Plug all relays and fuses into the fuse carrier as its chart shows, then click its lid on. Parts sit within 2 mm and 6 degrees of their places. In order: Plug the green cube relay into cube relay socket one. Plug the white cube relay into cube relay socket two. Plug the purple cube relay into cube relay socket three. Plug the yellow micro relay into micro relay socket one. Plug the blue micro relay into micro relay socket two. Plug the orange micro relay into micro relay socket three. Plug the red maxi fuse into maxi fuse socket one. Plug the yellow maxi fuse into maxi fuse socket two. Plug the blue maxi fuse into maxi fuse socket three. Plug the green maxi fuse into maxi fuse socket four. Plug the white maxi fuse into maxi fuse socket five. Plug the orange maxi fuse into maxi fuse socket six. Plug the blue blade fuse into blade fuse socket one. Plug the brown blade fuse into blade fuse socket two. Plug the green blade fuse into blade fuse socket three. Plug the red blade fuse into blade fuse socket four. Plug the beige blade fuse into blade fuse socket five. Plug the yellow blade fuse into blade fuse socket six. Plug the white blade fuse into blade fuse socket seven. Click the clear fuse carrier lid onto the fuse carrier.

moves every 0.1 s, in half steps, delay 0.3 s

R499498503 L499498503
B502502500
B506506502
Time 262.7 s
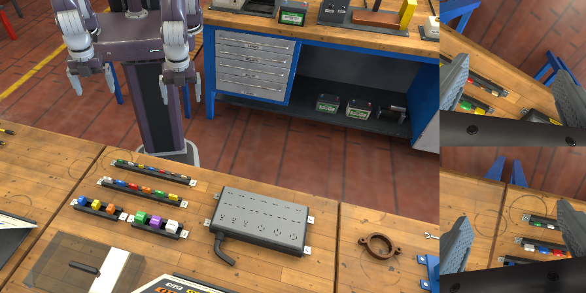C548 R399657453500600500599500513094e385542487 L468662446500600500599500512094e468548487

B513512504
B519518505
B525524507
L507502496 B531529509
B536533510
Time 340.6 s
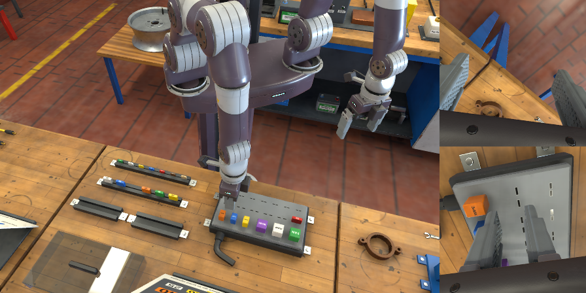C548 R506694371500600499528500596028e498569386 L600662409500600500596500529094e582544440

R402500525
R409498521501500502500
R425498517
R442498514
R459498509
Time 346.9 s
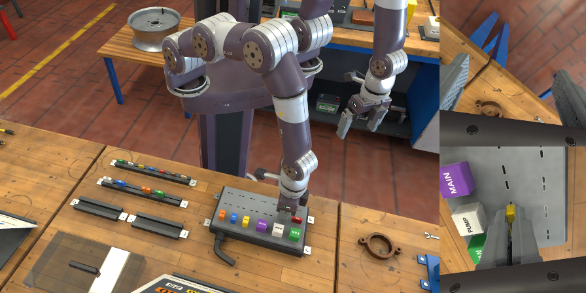C548 R546696362500600500529500596008e523578386 L600661409500600500596500529094e582544440

R498516501
R498518501
R498520501
hold
hold
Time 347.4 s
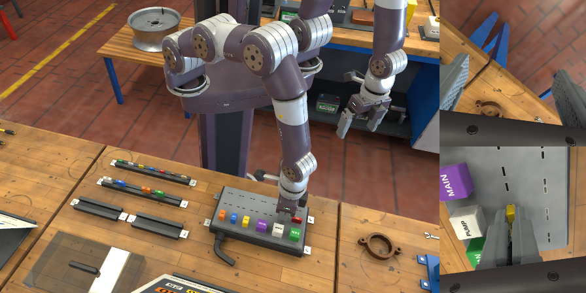C548 R546697362500600500529500596008e523580386 L600661409500600500596500529094e582544440

hold
R498506501
R498500501500500500514
R498498501
hold
hold
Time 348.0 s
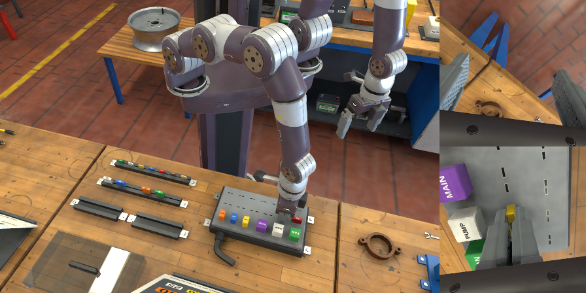C548 R546698362500600500529500596008e523581385 L600662409500600500596500529094e582544440

R497496504
R495488503
R490478503
R470474508
R444476515500500500506
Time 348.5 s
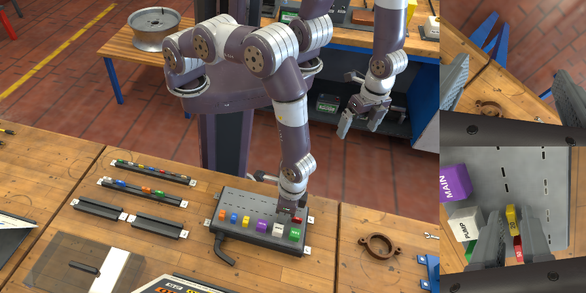C548 R546698362500600500529500596022e523580386 L600661409500600500596500529094e582544440

R419484522
R402492529
R394498531
R395500529
R395500529
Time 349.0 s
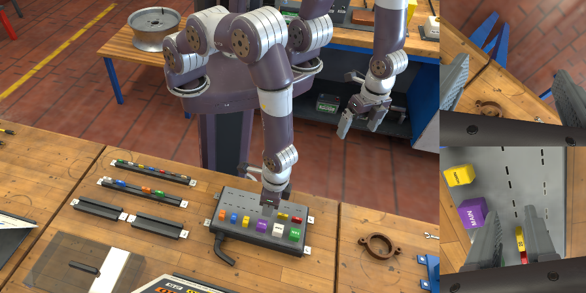C548 R532693365500600500529500596028e517572386 L600662409500600500596500529094e582544440

R396500530
R396500530e428496494 Le502500499
R394502531
R396500530
R396498528
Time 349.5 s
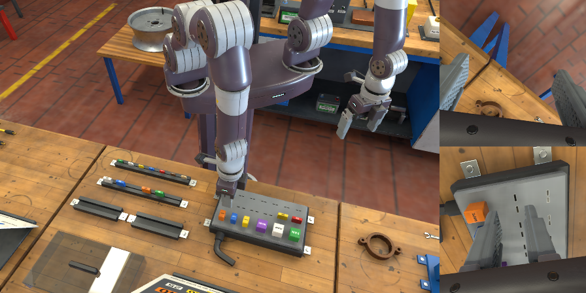C548 R501693373500600499529501596028e497567382 L600661409500600500596500529094e582544440

R396498528501500502500
R396500528
R395502529
R395500529
R396500530
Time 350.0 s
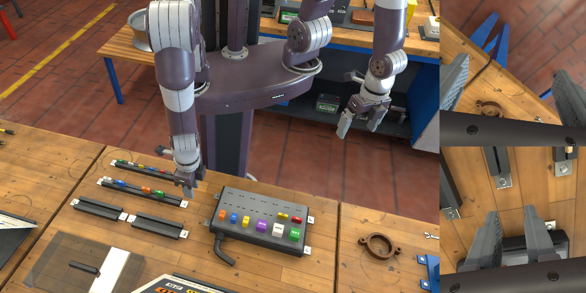C548 R476694380501600500528500596028e477568384 L600661409500600500596500529094e582544440

R397502529
R398502527
R397500525
R402500525
R407498522
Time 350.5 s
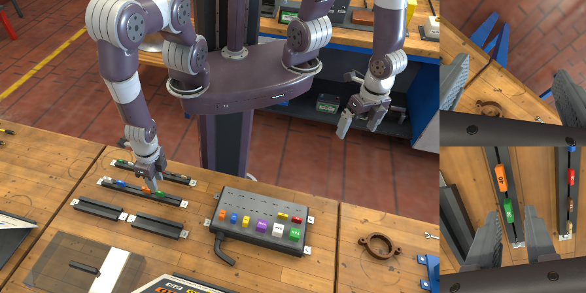C548 R448695387501600500529500596028e451568390 L600661409500600500596500529094e582544440

R420496517
R433496512e449498519 Le498500501
R454496507e462498510 Le497500502
R472496504e480500509
R487496501e494500506 Le499498498
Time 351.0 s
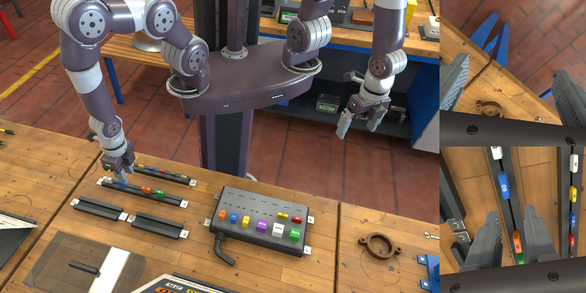C548 R425695394501600500529499596028e431569399 L599661409500600500596500529094e582544440

R495496498e500500504
Re502500503
hold
hold
R501510502500500500497
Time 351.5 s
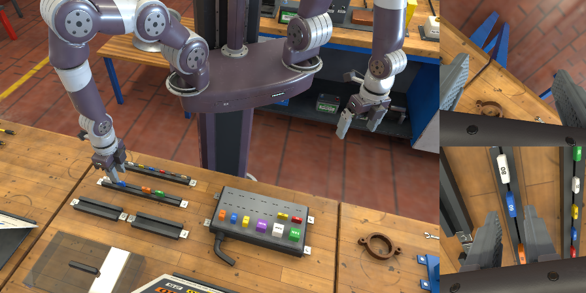C548 R420695394500600500529500596028e426569400 L600661409500600500596500529094e582544440

R501524502500500500493
R500534500
R501538502
R501532502
R501518502
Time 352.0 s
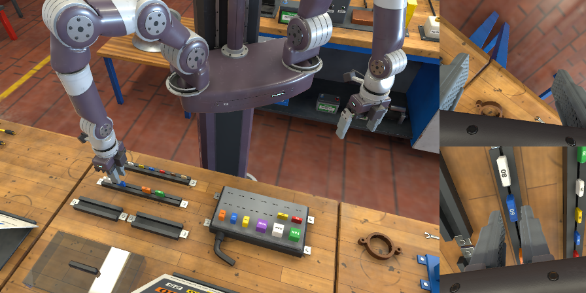C548 R419699394500600500529500596021e425572400 L600661409500600500596500529094e582544440

R501506502
hold
hold
R500498500500500500479
hold
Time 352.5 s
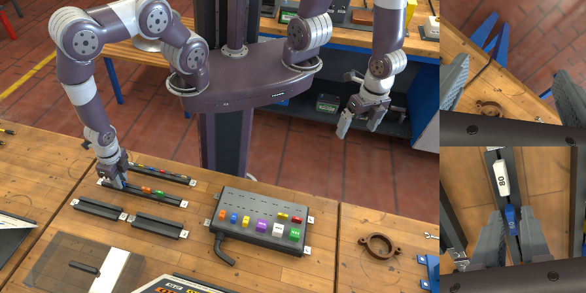C548 R419705394500600500529500596021e426579400 L600661409500600500596500529094e582544440

hold
hold
R501496502
R501486502
R503474501
R506456499
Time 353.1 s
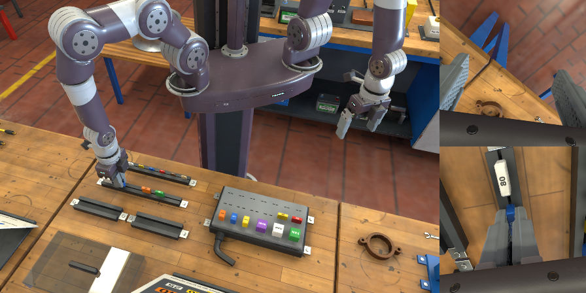C548 R419705394500600500529500596008e425579400 L600661409500600500596500529094e582544440

R512442498
R531444494
R550454491
R571466484
R591480482
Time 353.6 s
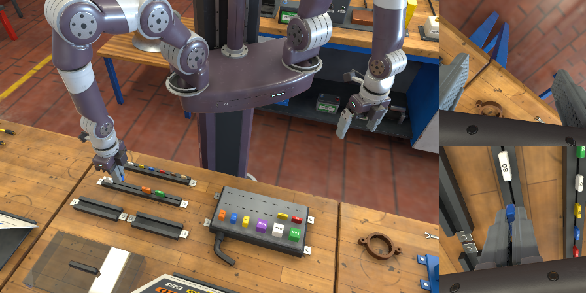C548 R422693393500600500529500596008e429567400 L599661409500600500596500529094e582544440

R603492480
R607498479
R609502478
R606502478
R607500475
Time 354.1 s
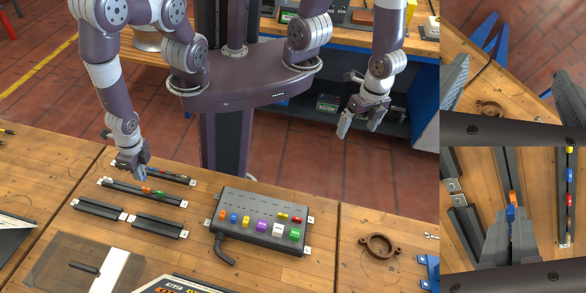C548 R443688387500600500529500596008e444562395 L600661409500600500596500529094e582544440

R606500476
R607500475
R606500476
R603500475
R603502475
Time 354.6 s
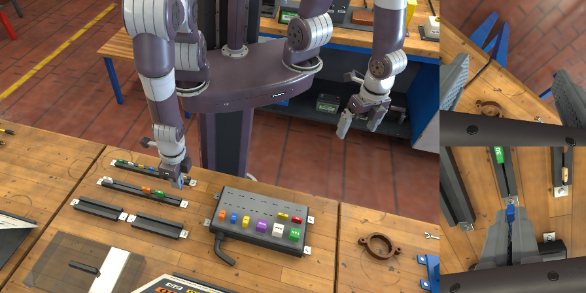C548 R472688380500600501529500596008e469562385 L600661409500600500596500529094e582544440

R605502474497500499500
R605504474
R606504473
R606506473
R601510476
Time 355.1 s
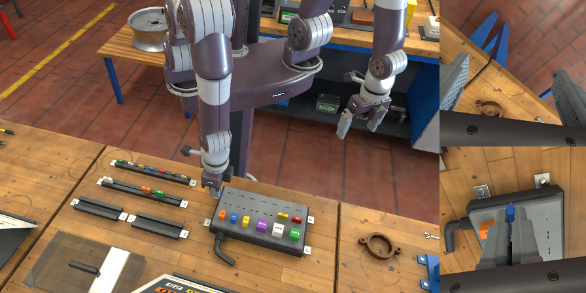C548 R500688373500600500529500596008e493563384 L600662409500600500596500529094e582544440

R595512477
R581510481
R560508485
R541506491
R525504495
